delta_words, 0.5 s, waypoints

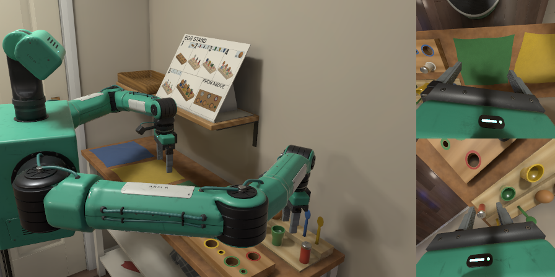R 261 608 915, -1 100 0, -15 -1 99, 50. L -143 562 1217, 0 100 0, -39 0 92, 110. Base. Camera 741, 1 35 93, 100 -3 0

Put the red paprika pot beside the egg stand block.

R right 48 down 3 near 14 ccw 20 L right 0
